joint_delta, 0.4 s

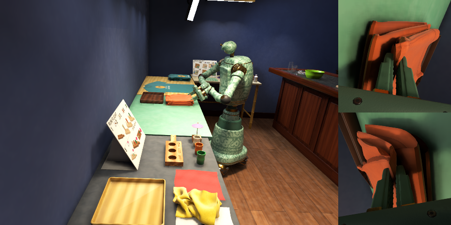R joints 56 34 -93 122 22 -108 38, 468 -105 53, 85 0 -53, -53 0 -85, 6. L joints 38 31 -73 122 13 -103 19, 469 101 54, 85 0 -53, 53 0 85, 6. Torso joints 308. Base. Camera 897 2289 691, -8 -94 -33, -100 7 4

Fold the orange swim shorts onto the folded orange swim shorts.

R500501502503503498499522 L500501502503503498499503 B500500500
